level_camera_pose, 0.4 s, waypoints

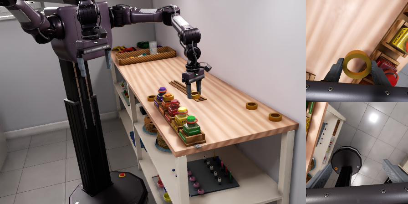R -247 279 1112, 0 100 0, -71 0 -71, 110. L 153 513 1365, 0 100 0, -76 0 -65, 57. Base. Camera 639, -4 36 93, 100 10 0
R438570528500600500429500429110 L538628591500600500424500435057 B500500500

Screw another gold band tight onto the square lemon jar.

L524622566500600500457500410047
